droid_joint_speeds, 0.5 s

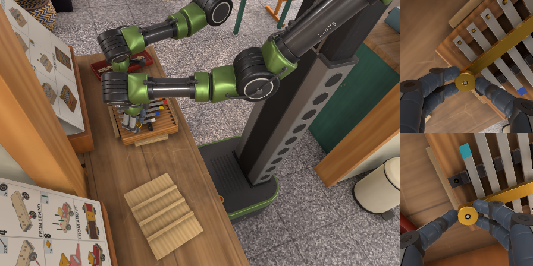R joints -13 16 72 -36 -106 -66, 535 -182 85, 0 0 -100, 27 96 0, 19, tips 0 -18 145, 12 17 146, -12 18 146. L joints -18 24 61 35 -102 65, 532 7 85, 1 0 -100, -71 -70 -1, 18, tips 0 19 145, 12 -17 146, -12 -16 146. Torso joints 814. Base. Camera 618 556 808, -30 -51 -81, -92 36 12

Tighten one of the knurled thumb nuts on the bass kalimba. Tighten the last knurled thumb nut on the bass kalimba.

[-0.05, -0.15, 0.22, -0.19, 0.40, -0.66, 0.80, 0.000, -0.033, 0.010, 0.000, 0.028, 0.007, 0.000, 0.029, 0.007, 0.04, -0.17, 0.26, 0.20, 0.38, 0.68, 0.80, 0.000, 0.042, 0.015, 0.000, -0.037, 0.011, 0.000, -0.035, 0.010, 0.000, 0.000, 0.000, 0.000]
